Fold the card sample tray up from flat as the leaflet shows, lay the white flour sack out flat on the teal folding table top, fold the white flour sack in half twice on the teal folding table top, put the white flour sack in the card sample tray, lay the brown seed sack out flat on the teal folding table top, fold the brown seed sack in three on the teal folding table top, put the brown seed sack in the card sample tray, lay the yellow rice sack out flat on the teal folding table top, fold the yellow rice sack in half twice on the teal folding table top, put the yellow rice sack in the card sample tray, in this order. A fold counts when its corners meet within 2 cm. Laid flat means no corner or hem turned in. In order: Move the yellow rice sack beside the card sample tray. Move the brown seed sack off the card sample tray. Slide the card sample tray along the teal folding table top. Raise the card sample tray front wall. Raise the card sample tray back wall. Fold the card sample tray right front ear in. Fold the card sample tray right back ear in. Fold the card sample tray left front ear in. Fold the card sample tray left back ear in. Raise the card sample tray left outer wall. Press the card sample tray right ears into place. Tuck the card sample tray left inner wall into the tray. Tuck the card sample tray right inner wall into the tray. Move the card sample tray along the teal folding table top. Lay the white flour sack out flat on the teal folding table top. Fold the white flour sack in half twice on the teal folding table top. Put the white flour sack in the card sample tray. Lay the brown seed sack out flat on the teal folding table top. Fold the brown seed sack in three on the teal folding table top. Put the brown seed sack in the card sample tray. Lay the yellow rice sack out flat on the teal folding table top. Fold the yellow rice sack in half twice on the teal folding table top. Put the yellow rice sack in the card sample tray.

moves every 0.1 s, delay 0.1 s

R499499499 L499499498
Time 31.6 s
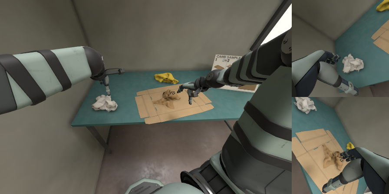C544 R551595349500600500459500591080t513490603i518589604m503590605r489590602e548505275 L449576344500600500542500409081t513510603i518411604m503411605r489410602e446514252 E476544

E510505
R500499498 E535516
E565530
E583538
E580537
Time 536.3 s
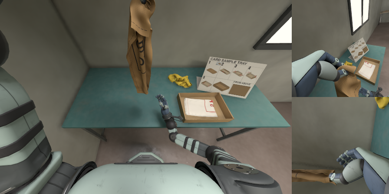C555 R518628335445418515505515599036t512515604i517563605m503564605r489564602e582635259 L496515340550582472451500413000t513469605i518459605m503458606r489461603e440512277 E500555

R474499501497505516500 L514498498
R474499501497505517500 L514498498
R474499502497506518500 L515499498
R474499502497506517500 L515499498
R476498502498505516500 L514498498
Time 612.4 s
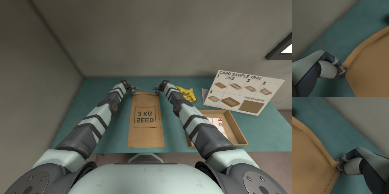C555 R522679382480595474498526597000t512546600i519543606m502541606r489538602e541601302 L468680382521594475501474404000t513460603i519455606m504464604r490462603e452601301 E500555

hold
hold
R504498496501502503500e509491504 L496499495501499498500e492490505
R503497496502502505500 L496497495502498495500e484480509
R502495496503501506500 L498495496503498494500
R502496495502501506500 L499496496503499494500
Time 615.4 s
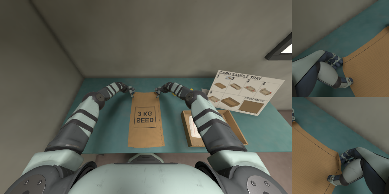C555 R523678381466592480499521598048t513509604i517570605m504570605r489569603e553590307 L466679381534592481501479402046t513490605i517432605m503431605r489431602e440592305 E500555

Rm500499500
Rm500499500
R500498497 L500498498
R505494497 L495494498
R514488498 L487488497
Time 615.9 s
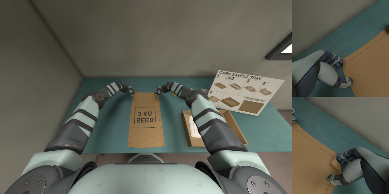C555 R523678381466592480499521598045t513510604i518568605m503568605r489569603e553589307 L466679381534592481501479402046t513489604i517432605m503431605r489431602e440591305 E500555

R518484498 L482484497
R519483497 L481483497
R519480497 L481479498
R519473498 L482473499
R518469496501499500500 L483469495501501500500
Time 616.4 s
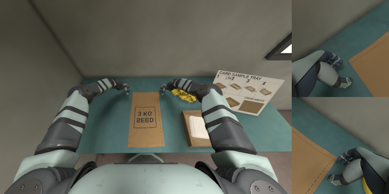C555 R533669381466592480499520598045t513510604i518568605m503568605r489569603e561580308 L457670381534592481501480402046t513489604i517432605m503431605r489431602e431582306 E500555

R516469491502497499500 L484468490502503501500
R515471482506492498500 L485471482506507502500
R514475472512486497500 L486476472512513503500
R513479464515483497500e533471484 L488479465515517504500e463474481
R512481462515483497500e533476481 L488480462515518504500
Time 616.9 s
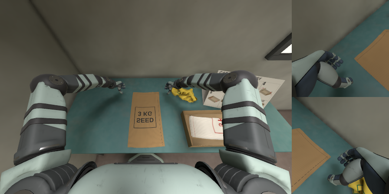C555 R541654373472595488484507598045t513510604i518568605m503568605r489569603e574561304 L448655372528595489487493401046t513489604i517432605m503431605r489431602e416563301 E500555

R512482462515483497500 L489482461515518503500
R512482463515482496500 L489482462515517503500
R508487473510487497500 L492487473510512503500
R503494487504494499500 L496494488504506501500
L499500498501502500500
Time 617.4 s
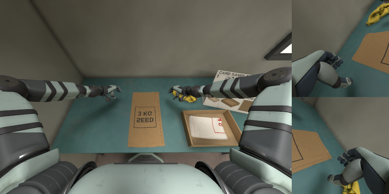C555 R547646357479598505457486589045t513510604i518568605m503568605r489569603e590549295 L443647356521598506460514409046t513489604i517432605m503431605r489431602e399553289 E500555

hold
hold
hold
L500498497
L501497496
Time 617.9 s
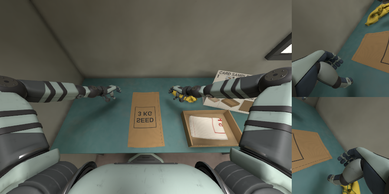C555 R547646357478598504457486589045t513510604i518568605m503568605r489569603e591549294 L443647356522597506459514410046t513489604i517432605m503431605r489431602e398553288 E500555

L501498497
hold
hold
hold
hold
B494500500
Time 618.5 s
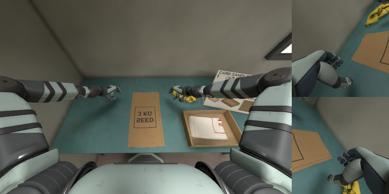C555 R547646357478598504457486589045t513510604i518568605m503568605r489569603e591549294 L443647355522597506460514410046t513489604i517432605m503431605r489431602e398552287 E500555

B481500501
R501498496501500500500 B465499501
B453499501
B445499501
R500497496 B444499502
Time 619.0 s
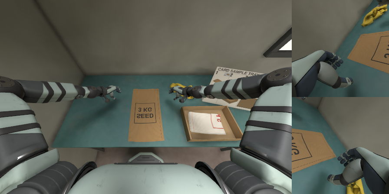C555 R547646355478598504457486589045t513510604i518568605m503568605r489569603e591548290 L443647353522597505459514410046t513489604i517432605m503431605r489431602e397552284 E500555

B446499502
B454499501
B466499501
B481499501
hold
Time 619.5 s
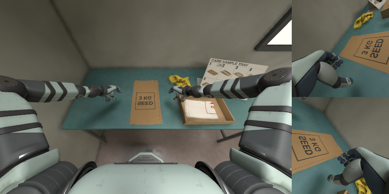C555 R547646358479598505457486589045t513510604i518568605m503568605r489569603e591549296 L443646356522597506459515410046t513489604i517432605m503431605r489431602e398553290 E500555

hold
hold
hold
hold
hold
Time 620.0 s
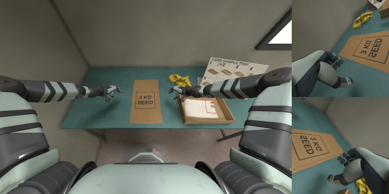C555 R547646356478598505457486589045t513510604i518568605m503568605r489569603e591548293 L443647355522597505459514410046t513489604i517432605m503431605r489431602e398552286 E500555

hold
hold
hold
hold
Re504504499
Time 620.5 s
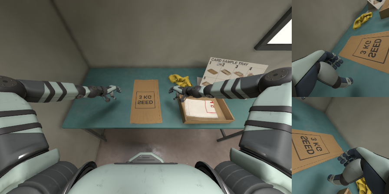C555 R547646357478598505457486589045t513510604i518568605m503568605r489569603e591549294 L443647355522597506460514410046t513489604i517432605m503431605r489431602e398552288 E500555

Re513509494
R500499498e518516492
R500499499e519519491
Re518520491
R499499499e515520492
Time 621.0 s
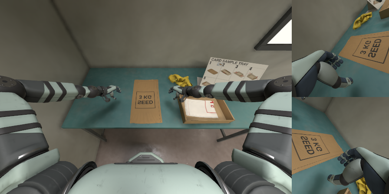C555 R547646357478598505457486589045t513510604i518568605m503568605r489569603e598554290 L443646355522597506459514410046t513489604i517432605m503431605r489431602e398552288 E500555

R499499499e513519492
Re511520493
R500499499501499500500e510520493
R500499499e509521493
Re507520494
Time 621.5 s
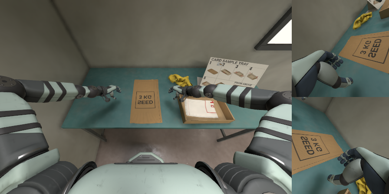C555 R547646357479598505457486589045t513510604i518568605m503568605r489569603e606564285 L443646355522597506459514410046t513489604i517432605m503431605r489431602e398552288 E500555

R499499500e505519496
Re504519496 Le501500502
Re502519497
R500499499e502518496
Re501520496
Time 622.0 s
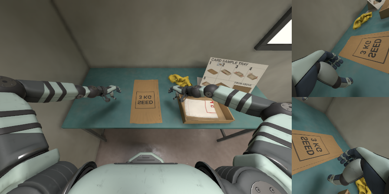C555 R547646357478598505456486589045t513510604i518568605m503568605r489569603e609575282 L443646355522597506460514410046t513489604i517432605m503431605r489431602e398552288 E500555

Re501519495
Re499519497
Re499517497
R498500498t500502500i500498500m500498500r500498499e498516498 L501501497t500498500i500502500m500501500r500502500
R491509487499501497500i500499500m500499500r500496499 L510510486498499503500t500499500i500501500m500500501r500504500
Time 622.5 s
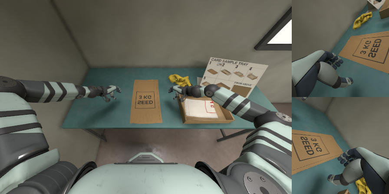C555 R547646357479598505457486589045t513510604i518568605m503568605r489569603e610585279 L443647355522597506460514410046t513489604i517432605m503431605r489431602e398553288 E500555

R483519475497502495500t500512499i500494500m500497500 L519519475496499506500t500489499i500506500m500503500
R480523470496502494500t500501500i500499500m500499500r500499500 L523524470496499507500t500499500i500501500m500501500r500501500
R479524470495501493500t500504500i500497500m500498500 L524525470496499507500t500498500i500501500m500501500r500501500
R479524471495501493500t500497500i501500500 L523524471495499506500t500503500m500502500
R479525470495502494500i500499500 L523525470495499506500i500501500
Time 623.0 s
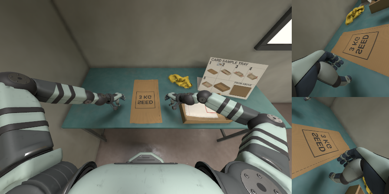C555 R539656345488599499458495591037t513516604i517565605m503566605r489565602e607590281 L452656344512599500460505408038t513485604i517435605m503433605r489435602e404553293 E500555

R480524470496502494500e486515509 L523525470495499507500t500501500
R480524471496501493500e483516511 L524524470495499507500
R479525470495501493500e479517513 L524524470495499507500
R480524472495501494500 L522524471496499506500
R485523478497501495500 L517524478497499505500
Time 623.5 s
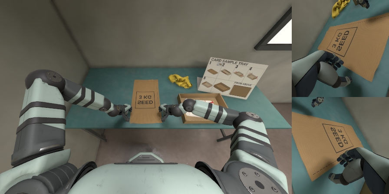C555 R528670329500600491461509592038t513514604i518564605m503565605r489566602e599598286 L465670328500600490462491408038t513486604i517436605m503435605r490435602e419559302 E500555

R491521487498501497500 L510522487498500503500
R495520493 L505520493
R498519495 L501518495
R500512483503500501500 L498511484503500499500
R501504471507500503500e517508479 L497504473507499498500
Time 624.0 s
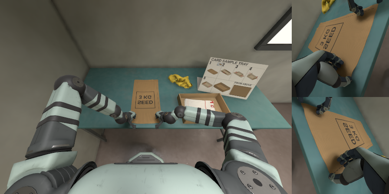C555 R524682322505599487462514592038t513514604i518564605m503565605r489566602e593604287 L470682321495599487463486408038t513486604i517436605m503435605r490435602e428569306 E500555

R501501473510500504500 L497504474509500497500
R501501485512501504500e510503487 L498504484511500496500e488522496
R500502493513501504500e508509483 L497505491512500496500e494525497
R499502497512501505500e504517480 L497505494512499496500i501500500
R501503497512501504500 L497505495512499496500e523525502
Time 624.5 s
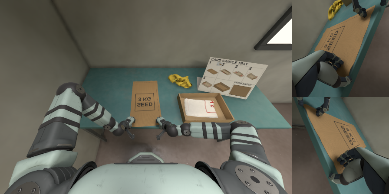C555 R524684313499600505462495592038t513514604i518564605m503565605r489566602e601608278 L470684313501600506463506407039t513486604i517435605m503435605r490435602e425578306 E500555

R502502498513501504500 L497505496511500497500m500501501e528530500
R502502498512501504500 L497505497511500497500e528537496
R500502498511501503500 L502509489508500496500m500502501e509546488
R499502499509501502500 L511512481503501494500e460551474
R499502499507501502500 L504507491504501496500m501504501e421548456
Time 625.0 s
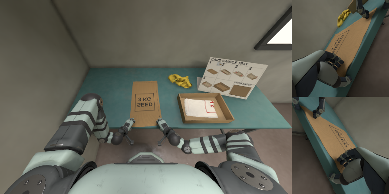C555 R524685312492596526464473589038t513514604i518564605m503565605r489566602e598616272 L471686312508596526465527410040t513486604i518434605m503433605r490435602e436596304 E500555

R499501500507500502500 L487503506509499501500i500504500e429535454
R500501499506500502500 L486502509509499501500m501509500e465520469
R501501499506501502500 L494502503506500500500i499503500m500507500e490513484
R501502499506501502500 L499503499505500499500m500506500e496513488
R500501499506500502500 L499503498505500498500e496513486
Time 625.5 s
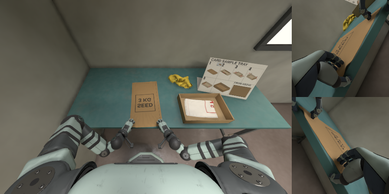C555 R525686312489592538465461585038t513514604i518564605m503565605r489566602e597621269 L471686312511592539466540415038t513486604i518436605m504435605r490435602e412613287 E500555

R499501498506500501500 L498503498506500498500m500505500e496513485
R499500498504500501500 Li500500501
R500500499 L498502499i500499500
Lm500505499
hold
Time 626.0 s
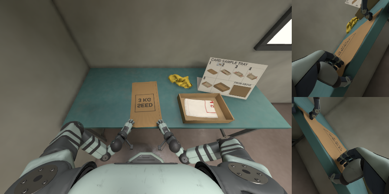C555 R524687312487588545466453582038t513514604i518564605m503565605r489566602e595624268 L470687312513588546468547418038t513487604i517437606m504435606r490435602e411618282 E500555

Lt499499500
Li500499500
R499500500
R499500501 Lm499504498
Lt499498500
hold
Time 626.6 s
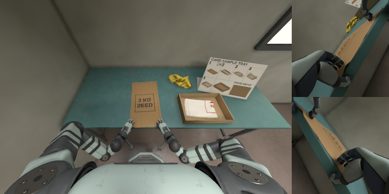C555 R524687313487588545466453582038t513514604i518564605m503565605r489566602e594624268 L470687312513588546468547418038t513486604i517435605m503436605r490435602e410618281 E500555

hold
R499500497505501501500t500502500i500497500m500497500r500498500 L500502498505499499500t499500500i500503500m500500501r500503500e494513482
R498501496510502502500t500504500i500495500m500495500r500495500e490515487 L500502496510498498500i500505500m501499501r500505500
R498501495512502502500i500495500m500495500e489518481 L499502495512498498500m501499501r500505500
R499501495512502502500t500504500i500495500m500495500r500495500e490517479 L499501496512498498500i500505500r500505500
R500501496512503502500t500503500i500496500m500495500r500495500e489516479 L499501496512498499500i500505500r500504500
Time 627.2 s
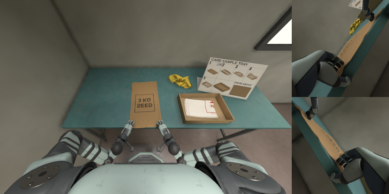C555 R524687312486582555469443576031t513517604i518560605m503560605r489562602e592628263 L471687311514582555470557423037t512486604i517438605m503435605r490440602e409626271 E500555

R500501496512503502500t500503500e488515479 L500501496512498499500t501500500i500506500
R499501496512502502500t500503500m500499500r500496500e487513480 L500501495512498498500t501494499i500504499m500502499
R499501496511502502500t500507499i500496499m500498499r500494500e487512481 L500501495511498498500t502479496i500511497m500507499
R499500497t500507499i500496499r500494500e492507488 L500501497507499499500t500498500i500503500m500503500
Ri500496499m500498499 L500500499m500504501
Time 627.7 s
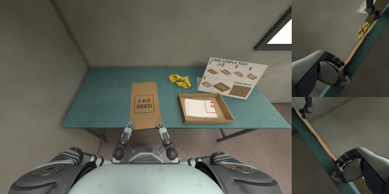C555 R523687310485568572474427563022t513520604i517555605m503556605r489555602e585636252 L471688309514568572475573436027t513480604i517443605m504438605r490444602e411635254 E500555

R500500500501500500500m500498500r500497500 Li500499500m500504500
Rt500504499i500497500 Lt500496500i500504499m500501500r500501500
Lt502478494i500514496m500504498r500504500
Rt499499501i500503501m500502501r500506500 Lt503467487i500520493m500507497
Lt502474491i499516495m500506498r500504500
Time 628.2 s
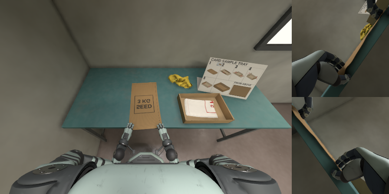C555 R523687310485566574475425562016t513524604i518553605m503553605r489550602e584637251 L471688309514566574475574438023t513479604i518444605m504443605r490445602e412636253 E500555

Ri500504500 L499501503500500500500t501484495i499512497m500502500r500503500
Ri500501500m500501500 L499502505t499494499i499508498r500503500
Rt500502500i500499500m500499500r500499500 Lt498500500i500506499m500498501r500503500
R500500501t500505500i500495500m500495500r500496500 L499502505t498502501i500504499m500499501r500503500
R500499500t500501500i500494500r500495500 L500501504501500500500e500502495
